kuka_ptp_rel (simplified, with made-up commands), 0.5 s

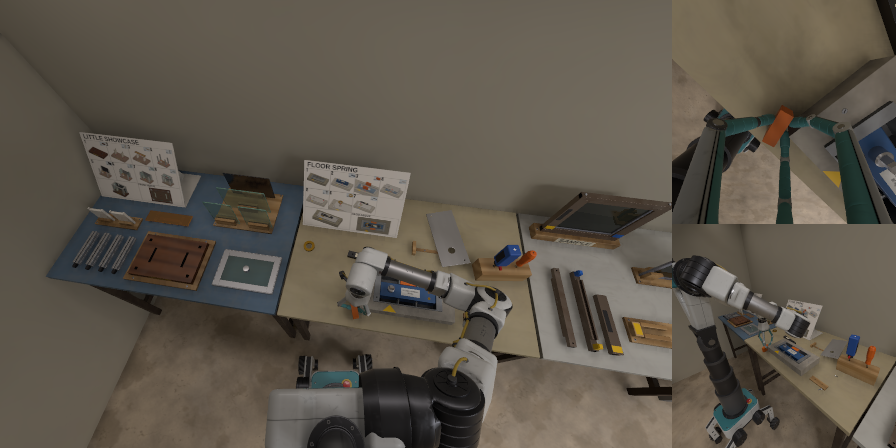R joints 46 40 -72 117 -125 93 -29, 338 -83 37, 0 0 -100, 16 -99 0, 20, tips 0 -22 199, 11 9 198, -12 9 198. Torso joints 431. Base. Camera 49 -8 1159, 50 0 -87, -1 -100 0

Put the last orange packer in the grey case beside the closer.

PTP_REL {A1 3.61, A2 0.46, A3 1.49, A4 3.23, A5 4.48, A6 3.63, A7 -2.27}
GRIP(5.3)
SET_index({index_x 1.1, index_y -1.0, index_z 0.4})
SET_middle({middle_x -0.5, middle_y -1.0, middle_z -0.5})
